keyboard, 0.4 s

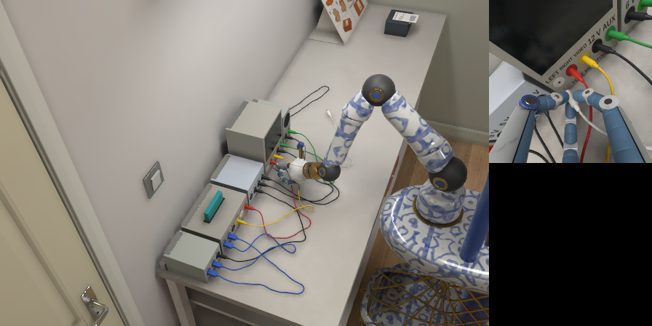R 24 1415 1351, -64 53 56, 66 75 4, 8, tips 0 -11 144, 11 6 145, -10 6 145. Base. Camera 2287, -6 71 70, 100 8 0

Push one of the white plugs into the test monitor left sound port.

> a4 f4 w1 x8
